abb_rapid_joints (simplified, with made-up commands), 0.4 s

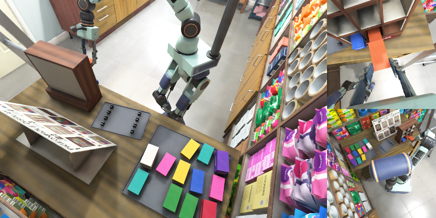R joints 38 37 11 91 19 45 -80, 579 -207 991, 29 23 -93, 61 -79 0, 52. Torso joints 397. Base. Camera 669 684 1656, -35 -46 -82, -85 52 7
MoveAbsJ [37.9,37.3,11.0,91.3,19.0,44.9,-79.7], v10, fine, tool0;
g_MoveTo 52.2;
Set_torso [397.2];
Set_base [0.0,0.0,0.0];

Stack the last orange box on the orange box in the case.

MoveAbsJ [34.2,39.2,10.6,88.2,18.3,44.8,-75.9], v100, fine, tool0;
g_MoveTo 50.3;
Set_base [0.0,-0.1,0.0];
